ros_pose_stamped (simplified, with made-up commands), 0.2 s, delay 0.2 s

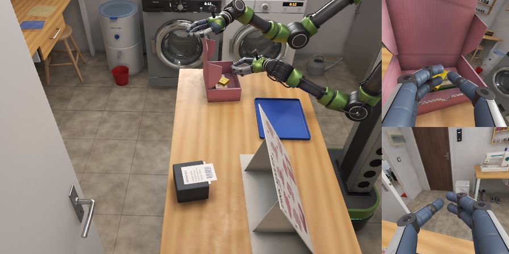R 846 -19 298, 93 28 -24, 28 -96 -4, 4, tips 0 -11 146, 12 10 147, -12 10 146. L 641 -41 117, 91 -25 -32, -22 -97 12, 6, tips 0 12 145, 12 -11 146, -12 -11 146. Base. Camera 794 1317 1025, 3 -72 -69, -100 -4 0
right_pose: {position: {x: 0.8456, y: -0.0189, z: 0.2984}, orientation: {x: -0.781, y: -0.099, z: -0.608, w: 0.103}}
right_gripper: {position: 0.0037}
right_thumb: {thumb_x: 0.0000, thumb_y: -0.0111, thumb_z: 0.1455}
right_index: {index_x: 0.0115, index_y: 0.0097, index_z: 0.1467}
right_middle: {middle_x: -0.0115, middle_y: 0.0096, middle_z: 0.1463}
left_pose: {position: {x: 0.6410, y: -0.0413, z: 0.1166}, orientation: {x: 0.812, y: -0.055, z: 0.571, w: 0.113}}
left_gripper: {position: 0.0064}
left_thumb: {thumb_x: 0.0000, thumb_y: 0.0121, thumb_z: 0.1453}
left_index: {index_x: 0.0115, index_y: -0.0115, index_z: 0.1462}
left_middle: {middle_x: -0.0115, middle_y: -0.0112, middle_z: 0.1464}
base: {forward: 0.0000, left: 0.0000, turn_left: 0.000}

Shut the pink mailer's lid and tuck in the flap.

right_pose: {position: {x: 0.8476, y: -0.0200, z: 0.2958}, orientation: {x: -0.781, y: -0.099, z: -0.608, w: 0.103}}
right_gripper: {position: 0.0042}
right_thumb: {thumb_x: 0.0000, thumb_y: -0.0114, thumb_z: 0.1456}
right_index: {index_x: 0.0115, index_y: 0.0100, index_z: 0.1468}
right_middle: {middle_x: -0.0115, middle_y: 0.0097, middle_z: 0.1463}
left_pose: {position: {x: 0.6426, y: -0.0423, z: 0.1154}, orientation: {x: 0.812, y: -0.054, z: 0.570, w: 0.113}}
left_gripper: {position: 0.0021}
left_thumb: {thumb_x: 0.0000, thumb_y: 0.0086, thumb_z: 0.1442}
left_index: {index_x: 0.0115, index_y: -0.0093, index_z: 0.1453}
left_middle: {middle_x: -0.0115, middle_y: -0.0082, middle_z: 0.1459}
